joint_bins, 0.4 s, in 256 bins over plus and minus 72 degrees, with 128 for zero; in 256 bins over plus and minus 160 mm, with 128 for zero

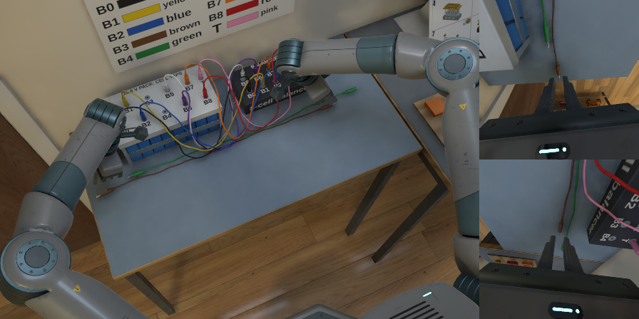R joints 115 19 -128 82 -79 91 -37, 685 -267 59, -1 -50 -87, 100 -1 0, 19. L joints 115 35 -124 82 -81 89 -45, 687 379 58, -3 34 -94, -100 -9 0, 19. Torso joints 575. Base. Camera 120 213 1101, 42 -16 -89, -40 -92 -3

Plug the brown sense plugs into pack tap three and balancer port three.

123 128 130 128 124 128 131 38 124 127 128 129 126 125 130 38 128 128 128 128
